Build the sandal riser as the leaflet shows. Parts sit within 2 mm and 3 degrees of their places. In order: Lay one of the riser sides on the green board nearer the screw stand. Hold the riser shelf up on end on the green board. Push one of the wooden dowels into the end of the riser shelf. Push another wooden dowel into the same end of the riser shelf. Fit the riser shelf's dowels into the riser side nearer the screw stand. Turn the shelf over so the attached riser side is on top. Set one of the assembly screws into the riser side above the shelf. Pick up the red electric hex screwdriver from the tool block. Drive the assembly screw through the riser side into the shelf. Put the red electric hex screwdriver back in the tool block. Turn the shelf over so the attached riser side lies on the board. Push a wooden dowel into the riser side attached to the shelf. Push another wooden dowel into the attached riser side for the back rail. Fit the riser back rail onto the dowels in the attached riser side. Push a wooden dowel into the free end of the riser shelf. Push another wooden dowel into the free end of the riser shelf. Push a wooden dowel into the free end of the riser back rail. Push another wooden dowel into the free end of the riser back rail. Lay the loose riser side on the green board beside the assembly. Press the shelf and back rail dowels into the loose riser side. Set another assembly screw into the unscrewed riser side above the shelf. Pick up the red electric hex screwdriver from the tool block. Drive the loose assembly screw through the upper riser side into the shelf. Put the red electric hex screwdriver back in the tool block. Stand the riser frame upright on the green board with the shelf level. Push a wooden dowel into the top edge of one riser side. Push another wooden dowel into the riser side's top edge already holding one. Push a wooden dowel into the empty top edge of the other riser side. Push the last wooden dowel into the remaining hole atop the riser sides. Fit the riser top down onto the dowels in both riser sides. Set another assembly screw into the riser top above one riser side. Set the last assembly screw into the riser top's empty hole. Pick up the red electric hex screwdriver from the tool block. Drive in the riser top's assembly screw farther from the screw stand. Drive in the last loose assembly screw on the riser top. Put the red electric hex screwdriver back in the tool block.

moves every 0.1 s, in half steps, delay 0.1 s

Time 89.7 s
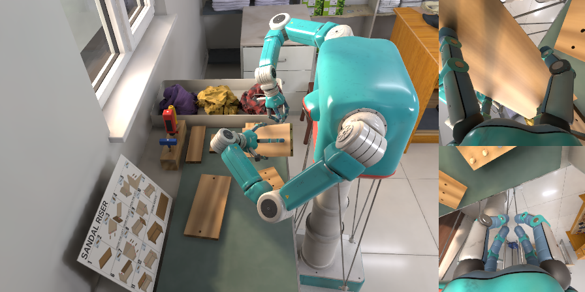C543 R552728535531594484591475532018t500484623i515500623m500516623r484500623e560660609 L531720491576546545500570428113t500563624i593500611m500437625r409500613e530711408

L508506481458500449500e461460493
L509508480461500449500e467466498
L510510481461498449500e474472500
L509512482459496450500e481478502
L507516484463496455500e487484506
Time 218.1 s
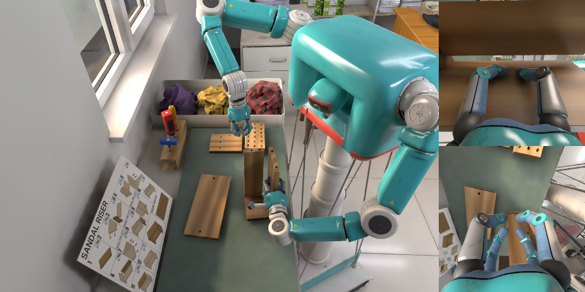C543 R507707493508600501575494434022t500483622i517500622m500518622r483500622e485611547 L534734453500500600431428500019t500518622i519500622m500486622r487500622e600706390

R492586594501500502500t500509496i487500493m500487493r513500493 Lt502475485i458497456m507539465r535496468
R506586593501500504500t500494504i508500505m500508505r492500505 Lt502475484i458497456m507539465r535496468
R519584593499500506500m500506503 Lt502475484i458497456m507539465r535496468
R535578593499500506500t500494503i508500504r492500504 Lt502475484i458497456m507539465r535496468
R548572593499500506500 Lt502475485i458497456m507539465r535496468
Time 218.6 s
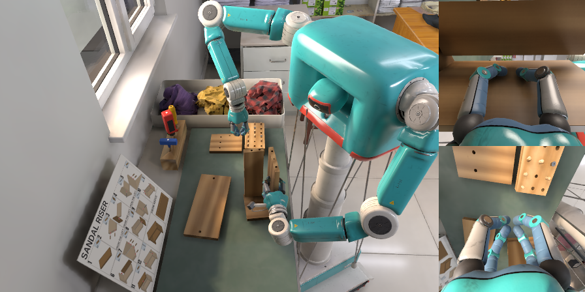C543 R508731518506600501575496434014t500486623i513500622m500513622r487500622e487625565 L534734453500500600431428500019t500518622i519500622m500486622r487500622e600706390

R559562588499500506500 Lt502475485i458497456m507539465r535496468
R566552583498500507500 Lt502475484i458497456m507539465r535496468
R556536565 Lt502475484i458497456m507539465r535496468
R540522542499500506500 Lt502475484i458497456m507539465r535496468
R522510521 Lt502475484i458497456m507539465r535496468
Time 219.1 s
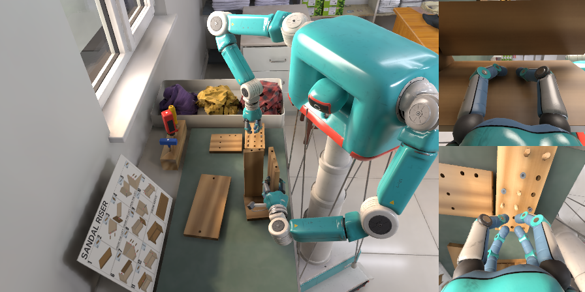C543 R523745539501600500575499434018t500484623i516500623m500515623r485500623e495640582 L534734453500500600431428500019t500519622i519500622m500486622r487500622e600706390

Lt502475484i458497456m507539465r535496468
Lt502475484i458497456m507539465r535496468
R500498500 Lt502475484i458497456m507539465r535496468
Lt502475484i458497456m507539465r535496468
R500504500 Lt502475484i458497456m507539465r535496468
R498512501 Lt502475484i458497456m507539465r535496468
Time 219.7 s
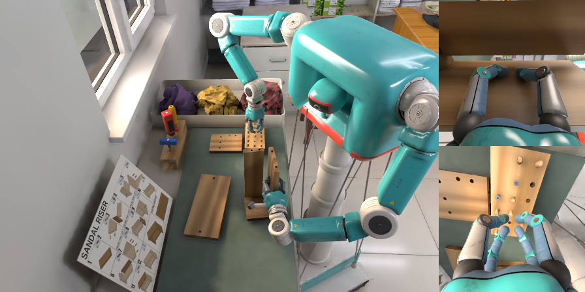C543 R524746541500600500575500434018t500484623i516500623m500515623r485500623e496642584 L534734453500500600431428500019t500519622i519500622m500486622r487500622e600706390

R498522501500498500500 Lt502475484i458497456m507539465r535496468
R501528502 Lt502475484i458497456m507539465r535496468
R500530500 Lt502475484i458497456m507539465r535496468
R500526500 Lt502475484i458497456m507539465r535496468
R500518500499500498500e496512488 Lt502475484i458497456m507539465r535496468
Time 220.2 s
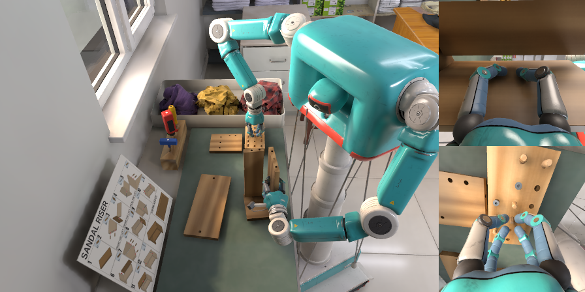C543 R524753541500600500576500435018t500484623i516500623m500515623r485500623e496647582 L534734453500500600431428500019t500518622i519500622m500486622r487500622e600706390

R500508500 Lt502475484i458497456m507539465r535496468
R500502500 Lt502475484i458497456m507539465r535496468
Lt502475484i458497456m507539465r535496468
Lt502475484i458497456m507539465r535496468
Lt502475484i458497456m507539465r535496468
Rt500502500i499500500m500499500r501500500 Lt502475484i458497456m507539465r535496468
Rt500505500i495500500m500496500r505500500 Lt502475484i458497456m507539465r535496468
Rt500505500 Lt502475484i458497456m507539465r535496468
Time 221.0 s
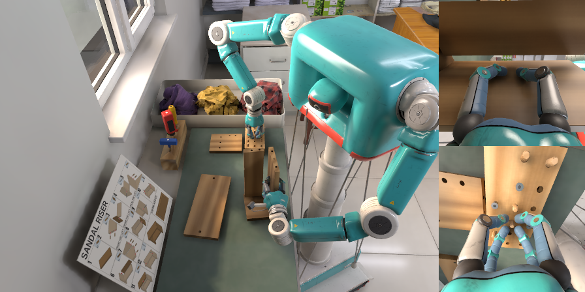C543 R524756541500600499576499435017t500485623i516500623m500515623r485500623e495649581 L534734453500500600431428500019t500519622i519500622m500486622r487500622e600706390

Rt500505500i495500500m500495500r505500500 Lt502475484i458497456m507539465r535496468
Rt500505500i495500500m500495500r505500500 Lt502475484i458497456m507539465r535496468
Rt500505500i495500500m500495500r505500500 Lt502475484i458497456m507539465r535496468
Rt500505500i495500500m500495500r505500500 Lt502475484i458497456m507539465r535496468
Rt500502498i497500498m500497498r503500498 Lt502475484i458497456m507539465r535496468
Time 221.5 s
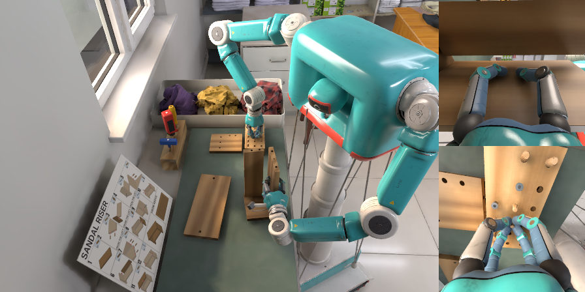C543 R524755541500600499576499435005t500491624i510500624m500510624r490500624e495649581 L534734453500500600431428500019t500519622i519500622m500486622r487500622e600706390

Rt500506496i492500495m500491495r508500495 Lt502475484i458497456m507539465r535496468
Rt500509494i487500492m500487492r513500492 Lt502475484i458497456m507539465r535496468
Ri486500492m500486492r514500492 Lt502475484i458497456m507539465r535496468
Rt500509495i487500492r513500492 Lt502475484i458497456m507539465r535496468
Lt502475484i458497456m507539465r535496468
Lt502475484i458497456m507539465r535496468
Lt502475484i458497456m507539465r535496468
Lt502475484i458497456m507539465r535496468
R500492500 Lt502475484i458497456m507539465r535496468
R500482500 Lt502475484i458497456m507539465r535496468
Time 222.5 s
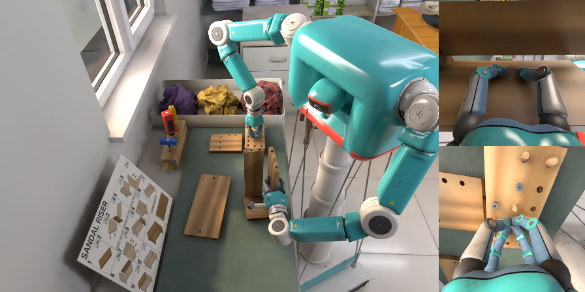C543 R524756541500600499576499435003t500493623i508500623m500509623r492500623e495649581 L534734453500500600431428500019t500519622i519500622m500486622r487500622e600706390

R499468496 Lt502475484i458497456m507539465r535496468
R495454491502500499500 Lt502475484i458497456m507539465r535496468
R482446471503500497500 Lt502475484i458497456m507539465r535496468
R466444445505502496500 Lt502475484i458497456m507539465r535496468
R455442420503502495500 Lt502475484i458497456m507539465r535496468
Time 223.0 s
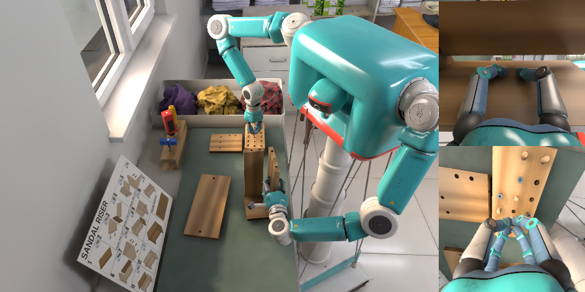C543 R522747538501600501576499435003t500493623i508500623m500509623r492500623e494642580 L534734453500500600431428500019t500519622i519500622m500486622r487500622e600706390

R453440404505502493500 Lt502475484i458497456m507539465r535496468
R456432399506502492500 Lt502475484i458497456m507539465r535496468
R466424399506502492500 Lt502475484i458497456m507539465r535496468
R480418403505502493500 Lt502475484i458497456m507539465r535496468
R492414405505502493500 Lt502475484i458497456m507539465r535496468
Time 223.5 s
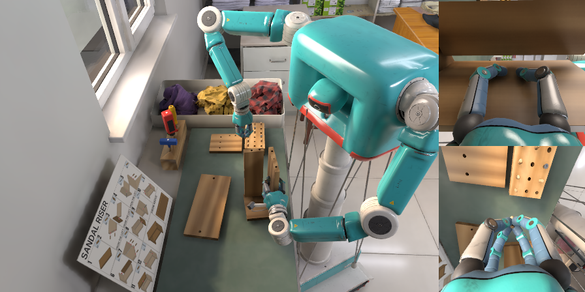C543 R511729513507600505575498433003t500493623i508500623m500509623r492500623e485628560 L534734453500500600431428500019t500518622i519500622m500486622r487500622e600706390

R502410408 Lt502475484i458497456m507539465r535496468
R513406409503502497500e501446429 Lt502475484i458497456m507539465r535496468
R523408411e506446428 Lt502475484i458497456m507539465r535496468
R530410411e512452426 Lt502475484i458497456m507539465r535496468
R539416409e515458426 Lt502475484i458497456m507539465r535496468
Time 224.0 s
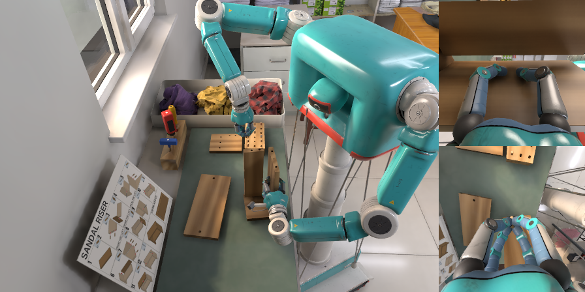C543 R512705488510599508574498432003t500493623i508500623m500509623r492500623e485613541 L534734453500500600431428500019t500519622i519500622m500486622r487500622e600705390

R546424405497498503500i488500493m500486491r512500493e519462420 Lt502475484i458497456m507539465r535496468
R552438403494498505500e526468412 Lt502475484i458497456m507539465r535496468
R557452399492498506500e532476404 Lt502475484i458497456m507539465r535496468
R556474395494498508500e537490397 Lt502475484i458497456m507539465r535496468
R553498394492498509500e543504395 Lt502475484i458497456m507539465r535496468
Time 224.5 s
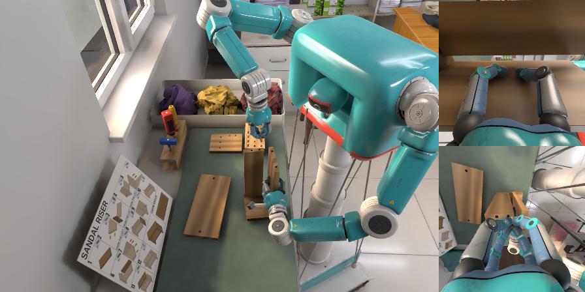C543 R525687462507600505575498433003t500493623i508500623m500509623r492500623e491603518 L534734453500500600431428500019t500519622i519500622m500486622r487500622e600705390

R543522411492498509500e540518410 Lt502475484i458497456m507539465r535496468
R531536433492498506500e531524433 Lt502475484i458497456m507539465r535496468
R516536463495498504500 Lt502475484i458497456m507539465r535496468
R507526486 Lt502475484i458497456m507539465r535496468
R502514499 Lt502475484i458497456m507539465r535496468
